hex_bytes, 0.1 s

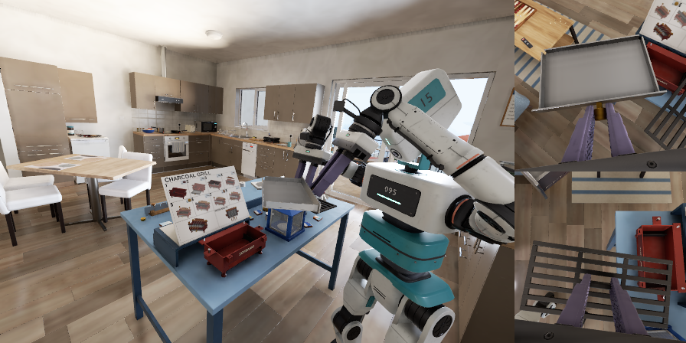R 175 263 746, -22 96 -18, -62 0 78, 32. L 168 174 528, -50 87 1, 2 0 100, 19. Base. Camera 644, 2 25 97, 100 -7 0

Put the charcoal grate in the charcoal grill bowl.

800800800800800800FFF8017FB7FC800800800FFC8957FA792
